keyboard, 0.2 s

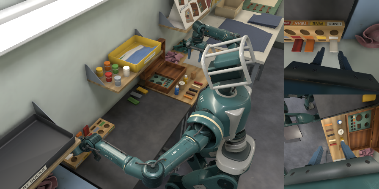R 325 876 1383, 0 100 1, -85 0 53, 58. L -334 1049 821, -61 71 37, -64 -16 -75, 44. Base. Camera 1958, 0 65 76, 100 0 0

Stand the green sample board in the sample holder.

L> d13 r2 w6 k5 e5 j3
